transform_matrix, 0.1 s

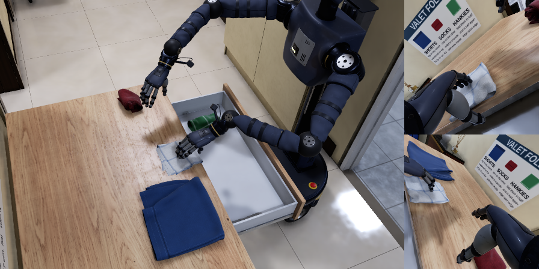R 723 -97 907, 17 13 -98, 77 60 21, 96, tips 15 -12 123, 21 104 125, 4 106 126, -12 107 122, -28 104 102. L 667 140 808, 33 0 -94, -94 0 -33, 86, tips 15 4 124, 21 -97 126, 4 -97 125, -12 -98 121, -27 -95 107. Base. Camera 1085 1075 2046, -30 -60 -74, -92 38 6
right matrix: -0.614 0.771 0.167 0.723 0.789 0.601 0.130 -0.097 0.000 0.211 -0.977 0.907; gripper: 0.096; thumb: 0.015 -0.012 0.123; index: 0.021 0.104 0.125; middle: 0.004 0.106 0.126; ring: -0.012 0.107 0.122; little: -0.028 0.104 0.102
left matrix: -0.003 -0.944 0.329 0.667 -1.000 0.004 0.002 0.140 -0.003 -0.329 -0.944 0.808; gripper: 0.086; thumb: 0.015 0.004 0.124; index: 0.021 -0.097 0.126; middle: 0.004 -0.097 0.125; ring: -0.012 -0.098 0.121; little: -0.027 -0.095 0.107
base: 0.000 0.000 0.000

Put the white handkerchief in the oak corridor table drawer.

right matrix: -0.614 0.771 0.166 0.723 0.789 0.601 0.130 -0.097 0.000 0.211 -0.977 0.907; index: 0.021 0.106 0.124; little: -0.028 0.104 0.103
left matrix: -0.003 -0.944 0.330 0.667 -1.000 0.004 0.002 0.140 -0.003 -0.330 -0.944 0.799; ring: -0.012 -0.097 0.122; little: -0.028 -0.098 0.106
